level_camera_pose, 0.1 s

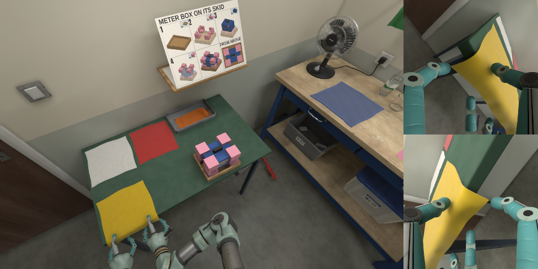R -249 1021 202, -46 38 80, 18 93 -33, 74, tips 0 -45 147, 39 23 147, -39 22 147. L -393 1022 120, -45 38 81, -19 -92 33, 74, tips 0 45 147, 39 -23 147, -39 -22 146. Base. Camera 993, 0 81 59, 100 0 0
R438755301454538580518593467074t500500500i500500500m500500500 L402755280455538581481408533074t500500500i500500500m500500500 B500500500

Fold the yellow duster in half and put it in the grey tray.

R437755302454535581517594469074 L401755282454536581482407531074t500499500
